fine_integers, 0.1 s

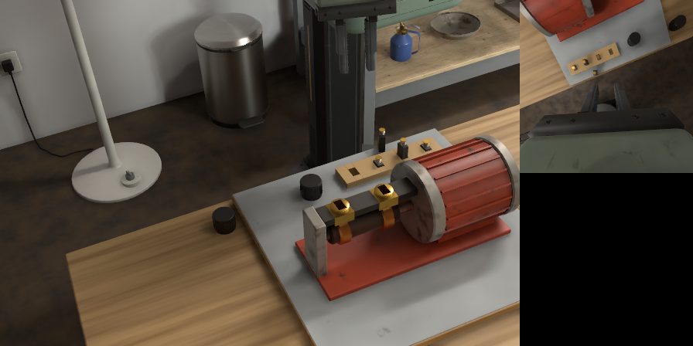R 496 -265 161, 25 -8 -96, -30 -95 0, 28. Camera 1266 -674 706, -72 22 -65, 36 93 -8
49576,-26526,16092,30378,-4709,4073,2850

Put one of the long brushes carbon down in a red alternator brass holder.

51959,-24897,12076,30045,-5332,4711,2850
